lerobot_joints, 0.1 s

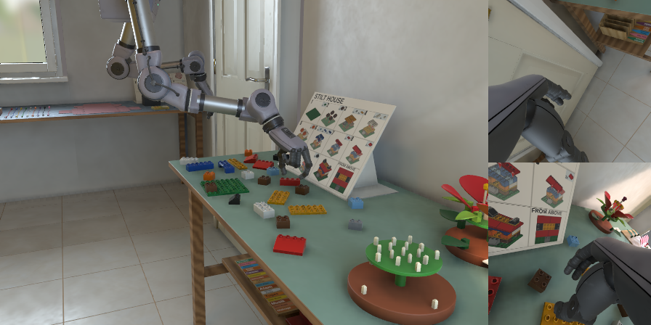R joints 2 9 78 -18 -53 50, 475 -403 71, 0 0 -100, 77 -64 0, 44, tips 15 17 124, 23 76 125, 5 76 125, -11 40 66, -27 38 59. L joints -29 11 126 -4 -89 -1, 218 358 152, -47 26 -85, -88 -3 48, 96, tips 15 12 123, 26 -105 124, 5 -106 125, -16 -106 122, -39 -101 104. Torso joints 576. Base. Camera 176 -1581 428, 12 96 -26, 99 -13 0
{"right_j1.pos": 2.2, "right_j2.pos": 9.1, "right_j3.pos": 77.9, "right_j4.pos": -18.4, "right_j5.pos": -52.9, "right_j6.pos": 49.7, "right_grip.pos": 46, "right_thumb_x.pos": 14.9, "right_thumb_y.pos": 17.1, "right_thumb_z.pos": 124.1, "right_index_x.pos": 23.1, "right_index_y.pos": 76.4, "right_index_z.pos": 125.3, "right_middle_x.pos": 5.0, "right_middle_y.pos": 76.3, "right_middle_z.pos": 125.0, "right_ring_x.pos": -11.3, "right_ring_y.pos": 39.9, "right_ring_z.pos": 65.6, "right_little_x.pos": -27.1, "right_little_y.pos": 37.7, "right_little_z.pos": 59.0, "left_j1.pos": -28.7, "left_j2.pos": 11.2, "left_j3.pos": 126.1, "left_j4.pos": -3.9, "left_j5.pos": -89.1, "left_j6.pos": -1.0, "left_grip.pos": 100, "left_thumb_x.pos": 15.0, "left_thumb_y.pos": 12.0, "left_thumb_z.pos": 123.1, "left_index_x.pos": 25.9, "left_index_y.pos": -105.4, "left_index_z.pos": 124.4, "left_middle_x.pos": 5.0, "left_middle_y.pos": -106.2, "left_middle_z.pos": 125.3, "left_ring_x.pos": -16.1, "left_ring_y.pos": -106.3, "left_ring_z.pos": 121.7, "left_little_x.pos": -39.4, "left_little_y.pos": -100.6, "left_little_z.pos": 104.0, "t1.pos": 576.3, "forward.pos": 0.0, "left.pos": 0.0, "turn_left.pos": 0.0}

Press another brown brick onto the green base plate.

{"right_j1.pos": 5.0, "right_j2.pos": 7.5, "right_j3.pos": 72.6, "right_j4.pos": -20.6, "right_j5.pos": -50.6, "right_j6.pos": 50.7, "right_grip.pos": 47, "right_thumb_x.pos": 14.9, "right_thumb_y.pos": 17.4, "right_thumb_z.pos": 124.0, "right_index_x.pos": 23.1, "right_index_y.pos": 76.8, "right_index_z.pos": 125.3, "right_middle_x.pos": 5.0, "right_middle_y.pos": 76.4, "right_middle_z.pos": 125.0, "right_ring_x.pos": -11.4, "right_ring_y.pos": 39.9, "right_ring_z.pos": 65.3, "right_little_x.pos": -27.1, "right_little_y.pos": 37.7, "right_little_z.pos": 59.1, "left_j1.pos": -28.7, "left_j2.pos": 11.2, "left_j3.pos": 126.1, "left_j4.pos": -3.8, "left_j5.pos": -89.2, "left_j6.pos": -1.0, "left_grip.pos": 100, "left_thumb_x.pos": 15.0, "left_thumb_y.pos": 12.0, "left_thumb_z.pos": 123.1, "left_index_x.pos": 25.9, "left_index_y.pos": -105.4, "left_index_z.pos": 124.4, "left_middle_x.pos": 5.0, "left_middle_y.pos": -106.2, "left_middle_z.pos": 125.3, "left_ring_x.pos": -16.1, "left_ring_y.pos": -106.3, "left_ring_z.pos": 121.7, "left_little_x.pos": -39.7, "left_little_y.pos": -102.0, "left_little_z.pos": 103.2, "t1.pos": 576.3, "forward.pos": 0.0, "left.pos": 0.0, "turn_left.pos": 0.0}
